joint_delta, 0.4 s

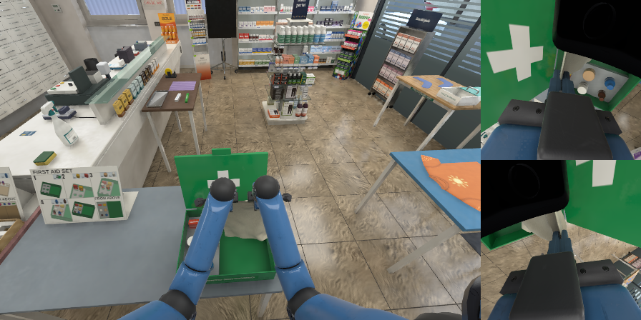R joints -15 14 112 -6 -102 -77, 564 -111 1075, 43 0 -90, 90 -1 43, 4. L joints -27 19 105 -11 -101 -68, 566 15 1075, 43 0 -90, -90 1 -43, 6. Torso joints 796. Base. Camera 114 -7 1727, 73 -6 -68, -8 -100 0

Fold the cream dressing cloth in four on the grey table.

R499571524479466485501 L511565527480468467499 B500500500
